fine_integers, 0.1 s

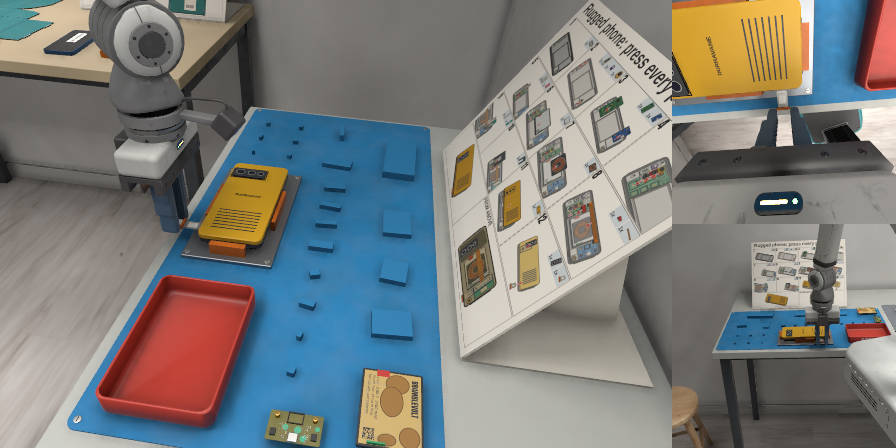R 402 173 30, -1 -1 -100, -30 -95 1, 17. Camera 502 -311 407, 17 75 -64, 98 -18 5
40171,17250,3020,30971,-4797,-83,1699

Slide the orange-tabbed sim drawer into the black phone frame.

40405,17277,2998,30958,-4862,-86,1151
